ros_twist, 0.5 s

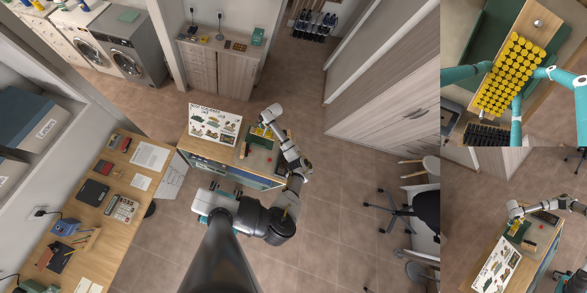R 658 -127 125, 4 -3 -100, 100 1 4, 50, tips 0 -38 200, 20 19 201, -21 18 203. Base. Camera 30 12 1185, 34 13 -93, 34 -94 0

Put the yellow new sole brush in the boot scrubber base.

twist: {linear: {x: 0.001, y: 0.000, z: -0.088}, angular: {x: 0.00, y: 0.00, z: 0.00}}
gripper: {position: 0.035}
thumb: {thumb_x: 0.000, thumb_y: 0.000, thumb_z: 0.000}
index: {index_x: 0.000, index_y: 0.000, index_z: 0.000}
middle: {middle_x: 0.000, middle_y: 0.000, middle_z: 0.000}
cmd_vel: {linear: {x: 0.000, y: 0.000}, angular: {z: 0.000}}
